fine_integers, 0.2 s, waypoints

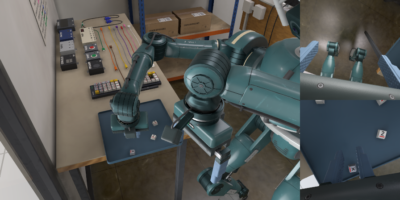R 494 -247 857, -17 -29 -94, -88 47 1, 24. L 479 41 1047, 0 0 -100, 0 -100 0, 110. Base. Camera 714 264 1465, -38 -67 -64, -85 53 -4
49441,-24655,85697,14554,-24278,2369,2360,47922,4111,104715,-31409,-25,-15,11000,0,0,0

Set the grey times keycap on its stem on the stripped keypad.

51152,-22284,84196,14417,-24338,2404,2360,47911,4116,104716,-31416,-23,-10,11000,-11,-2,0
